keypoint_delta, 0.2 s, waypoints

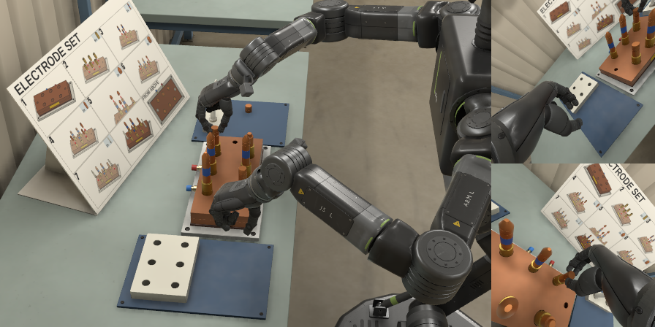R -72 1063 1484, 0 100 0, -99 0 11, 11, tips 15 34 124, 24 60 125, 6 60 125, -10 43 56, -22 42 51. L -14 1013 1080, 0 100 0, 90 0 -44, 26, tips 15 -26 125, 23 -67 125, 6 -68 125, -10 -40 66, -22 -39 59. Base. Camera 1192, 0 62 78, 100 0 0

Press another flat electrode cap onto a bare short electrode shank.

R500501500489501501511501499t501515495i499493498m500493497r500500500l501499501 L500500500496500502504500498t500500499i500500500r500500499l500500500 B500500500
